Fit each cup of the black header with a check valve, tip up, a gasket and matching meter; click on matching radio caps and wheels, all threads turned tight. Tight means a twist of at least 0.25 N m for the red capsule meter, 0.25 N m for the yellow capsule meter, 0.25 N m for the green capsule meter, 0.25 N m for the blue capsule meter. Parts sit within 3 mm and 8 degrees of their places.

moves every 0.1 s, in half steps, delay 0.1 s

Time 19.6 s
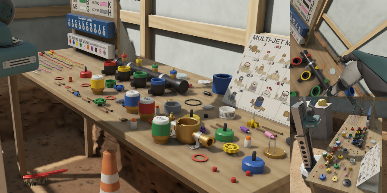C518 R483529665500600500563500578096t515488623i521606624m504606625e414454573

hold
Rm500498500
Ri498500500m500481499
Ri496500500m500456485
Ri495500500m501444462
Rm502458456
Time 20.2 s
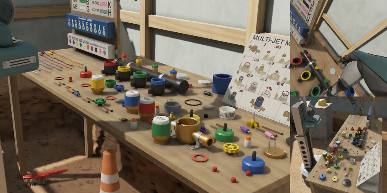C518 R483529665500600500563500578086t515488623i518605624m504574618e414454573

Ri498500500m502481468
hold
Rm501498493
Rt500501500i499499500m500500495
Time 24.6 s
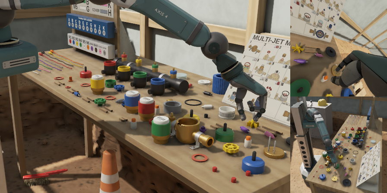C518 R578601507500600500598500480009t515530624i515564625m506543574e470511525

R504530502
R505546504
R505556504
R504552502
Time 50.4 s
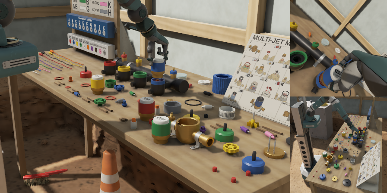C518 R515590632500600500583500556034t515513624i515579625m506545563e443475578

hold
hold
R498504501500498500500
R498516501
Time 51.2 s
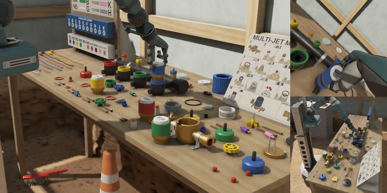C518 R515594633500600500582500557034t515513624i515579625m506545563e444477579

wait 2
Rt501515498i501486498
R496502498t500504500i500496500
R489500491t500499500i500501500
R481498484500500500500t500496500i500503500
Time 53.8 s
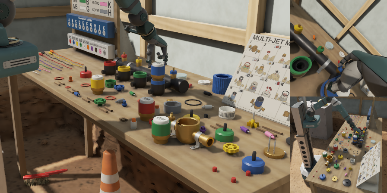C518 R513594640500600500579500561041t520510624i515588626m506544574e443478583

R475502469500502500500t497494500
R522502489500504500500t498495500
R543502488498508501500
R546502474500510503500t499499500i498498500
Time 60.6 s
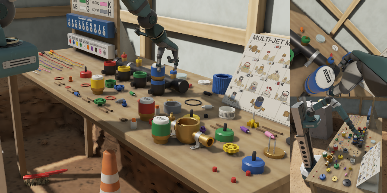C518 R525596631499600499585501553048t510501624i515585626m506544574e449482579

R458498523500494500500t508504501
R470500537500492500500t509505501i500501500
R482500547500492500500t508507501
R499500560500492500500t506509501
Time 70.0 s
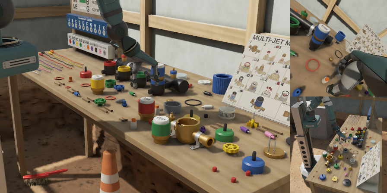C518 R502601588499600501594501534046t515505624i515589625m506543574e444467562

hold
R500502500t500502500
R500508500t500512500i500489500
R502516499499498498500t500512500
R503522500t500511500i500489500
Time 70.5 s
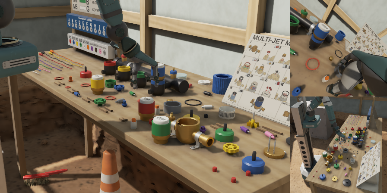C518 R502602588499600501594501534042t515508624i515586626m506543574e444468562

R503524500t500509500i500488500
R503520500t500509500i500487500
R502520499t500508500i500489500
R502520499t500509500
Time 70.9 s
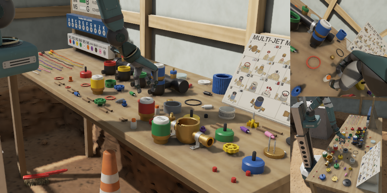C518 R503606588500600500594500535021t515521624i515571626m506543574e447471563

R502522499t501506499i502490498m500500499
R500522500t500502500i500498500m500501500
R500522500t500507498i501492498m500500499
R500522500t501517495i502484494m500500497
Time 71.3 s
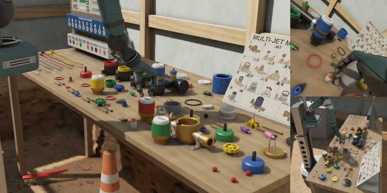C518 R503611587500600500594500534008t515529624i516560625m506544574e450475564

R500520500t500500501i500503500m500500501
R500520500t500495502i499509502m500500501
R500518500
R500512500
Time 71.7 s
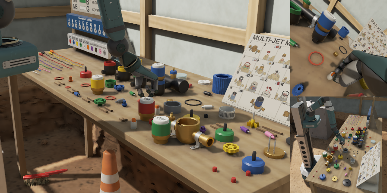C518 R503615587500600500594500534003t515533624i516559624m506544574e453478565

hold
hold
hold
Rt500506500i500496500
hold
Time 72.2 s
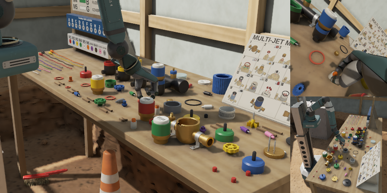C518 R503616587500600500594500534009t515530624i516563625m506544574e454480565

Ri500496500
Rt500503500
Rt500505499i501496499
Rt500509497i501491497m500500497
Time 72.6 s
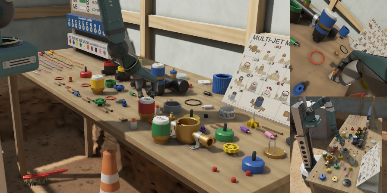C518 R503616587500600500594500534003t515534625i515561626m506544574e454479565

R500498500t501513495i502487495
R500490500m500500497
R500476500t501513496i502487496m500500497
R500454500m500500497
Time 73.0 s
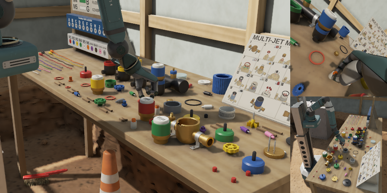C518 R503616587500600500594500534001t515536624i516559625m506544571e453479565

R501434502m500500497
R504412505m500500497
R510398510
R528398524500498500500m500500497
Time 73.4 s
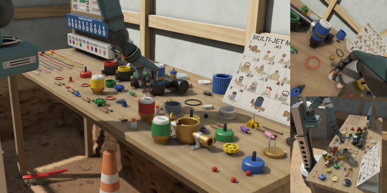C518 R504606588500600500594500534001t515536624i516559625m506544568e446469562

R545412542500494500500
R562436559500492500500m500500497
R572456569500492500500
R567474565500494500500
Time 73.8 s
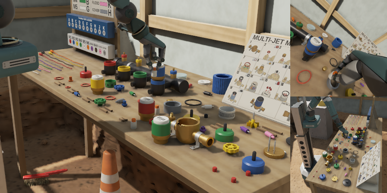C518 R512585595500600500593500538001t515536624i516559625m507544565e437462561

R556484553500496500500
R538492539502496499500
R524496527
R512498513
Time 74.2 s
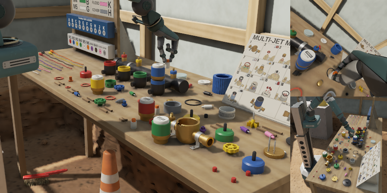C518 R524581607500600500591500541001t515536624i516559625m507544564e442467565

hold
hold
hold
B500500502
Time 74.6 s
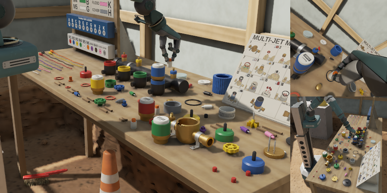C518 R525581608500600500591500541001t515536624i516559625m507544564e442468566

B500500508
B500500517
B500500527
B500500536
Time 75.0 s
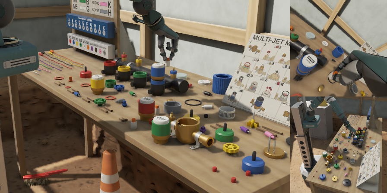C518 R523581613500600501590500544001t515536624i516559625m507544564e441468567

R498498501 B500500544
B500500551
R498500501 B500500558
B500500565
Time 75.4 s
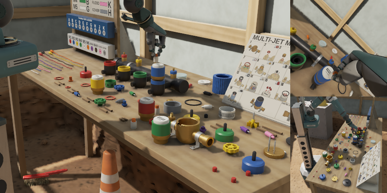C518 R511580631500600501583500555001t515536624i516559625m507544564e436467574

B500500571
B500500576
R498500501 B500500580
B500500583
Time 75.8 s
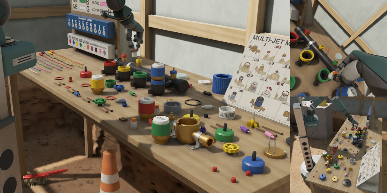C518 R490581653500600501572500569001t515536624i516559625m507544564e426468585

B500500586
B500500587
B500500588
B500500586
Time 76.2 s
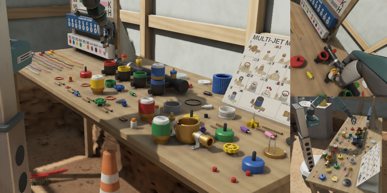C518 R453581679500600501550500586001t515536624i516559625m507544564e412468595

B500500585
B500500581
B500500579
B500500573
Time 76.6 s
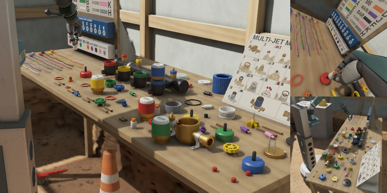C518 R415581692500600500528500596001t515536624i516559625m507544564e395468601

B500500568
B500500561
B500500555
R500498500 B500500547
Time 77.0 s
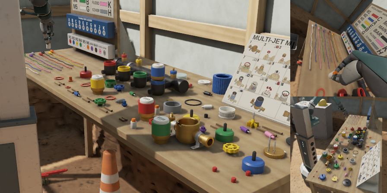C518 R384581696500600500510500600001t515536624i516559625m507544564e380468603

B500500538
R503500500 B500500530
B500500521
B500500512
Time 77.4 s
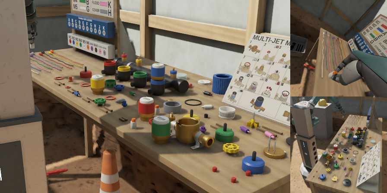C518 R366581695500600500499500600001t515536624i516559625m507544564e372468602

R503500500 B503500504
B513500500
B528500499
B543500499
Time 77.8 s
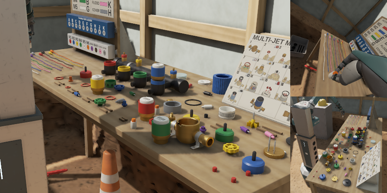C518 R364580696500600501498499600001t515536624i516559625m507544564e370468604

B554500499
B559500500
B560500500
B555500500
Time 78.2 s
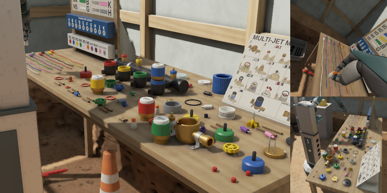C518 R353581718500600500498500600001t515536624i516559625m507544564e360468622

B546500500
B532500500
B517500500
B505500496
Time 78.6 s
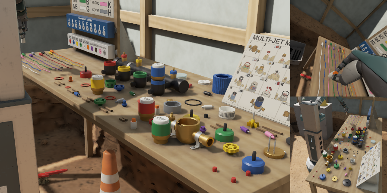C518 R345581733500600500498500600001t515536624i516559625m507544564e352468639

B499500488
R499498498 B499500477
R501500502 B500500466
B500500455
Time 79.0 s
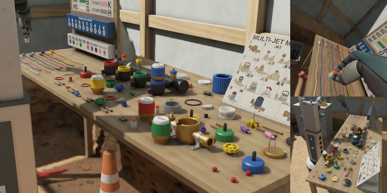C518 R352580733500600500502500600001t515536624i516559625m507544564e353468640

B500500445
B500500437
R502500499 B500500431
B500500424
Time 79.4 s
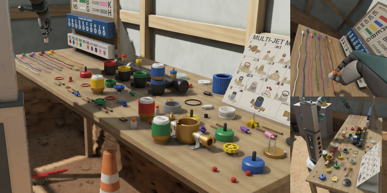C518 R379580732500600500518500598001t515536624i516559625m507544564e364468640

R502500499500500500500 B500500420
B500500417
B500500416
B500500416
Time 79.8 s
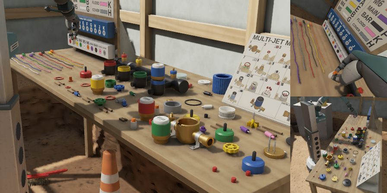C518 R416581723500600500540500591001t515536624i516559625m507544564e380468637

B500500418
B500500421
B500500426
B500500432
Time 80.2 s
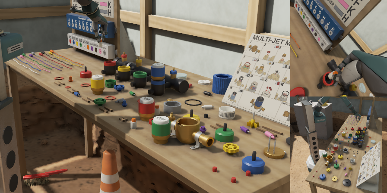C518 R451581706500600500560500580001t515536624i516559625m507544564e396468630

B500500439
B500500448
B500500458
R500500500 B500500469
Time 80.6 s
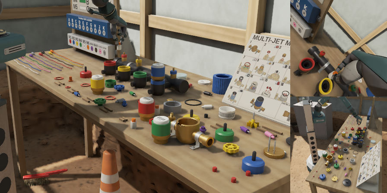C518 R473581689500600500573500568001t515536624i516559625m507544564e407468623

R498500501 B500500480
hold
R498498501
hold
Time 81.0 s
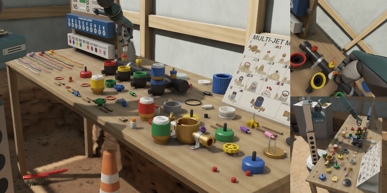C518 R478581683500600500576500565001t515536624i516559625m507544564e410468620

hold
hold
R496520505500498500500
R493544510
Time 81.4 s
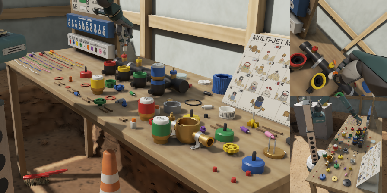C518 R478581684500600501576500565001t515536624i516559625m507544564e410468620

R494566509500498500500
R497574507500498500500
R498562504
R498542501
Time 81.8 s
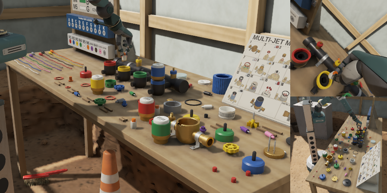C518 R477592685500600500575500566001t515536624i516559625m507544564e414474624

R497520500500500500500
hold
R500500500
hold
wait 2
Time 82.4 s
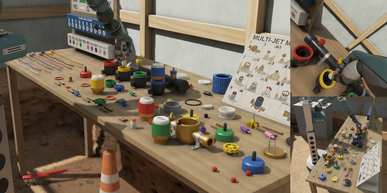C518 R477598685500600500575500566001t515536624i516559625m507544564e416477626

R499514498
R499530498
R500546497
R500550497
R499540498
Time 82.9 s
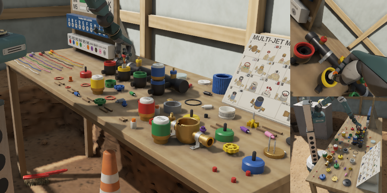C518 R477603685500600500575500566001t515536624i516559625m507544564e418480628

R500524500
R500510500
hold
hold
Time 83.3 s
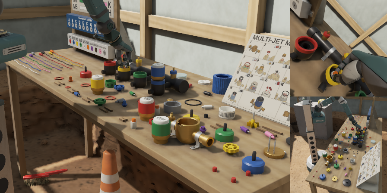C518 R477609685500600500575500566001t515536624i516559625m507544564e420484629

Rt502509497i502490497m500501499
R500496500t500503499i500497499m500500499
R500486500t500499500i500501500m500499500
R500474497t499497500i499503500m500499501
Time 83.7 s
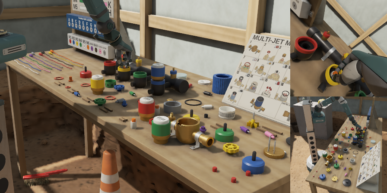C518 R477608685500600500575500566002t516535624i516560625m507545563e420484629

R501452492500502500500t500496500i500504500
R505434479500504500500
R518426450500510500500t500497500i500501500m500500502
R526436417498516501500m500498504
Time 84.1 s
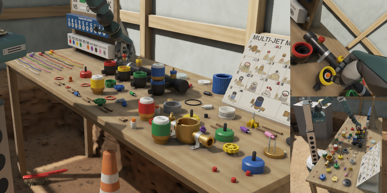C518 R478598682500600500576500565007t515531624i516564625m507544564e417478626

R536464393500520500500m500500506
R539492383500522500500
R542508378498524501500m500500503
R543512375498526501500m500500502
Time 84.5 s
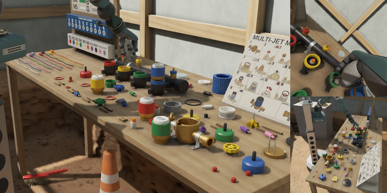C518 R485592661500600500585500553008t515530624i515563625m507543569e416469615

R542514373500526500500m500500502
R542514373500526500500m500500502
R542514373498526501500m499500502
R543512375500526500500i500501500m499500502
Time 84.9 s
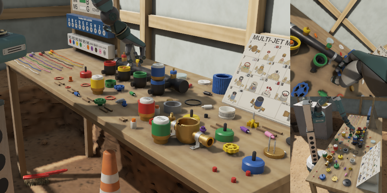C518 R492594639500600501592500538008t515530624i515563625m507543571e421469605

R542512373499526498500
R542512373499526498500m500501502
R542512373499526498500
R542512373498526501500
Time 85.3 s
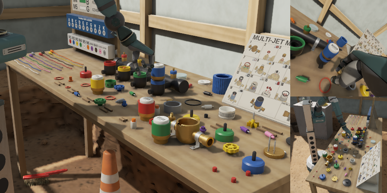C518 R501597611500600501598500518009t515530624i516564626m506543574e426470594

R541514372498524501500i500499500
R539512376499524498500
R533512389499520498500
R529508410500516500500
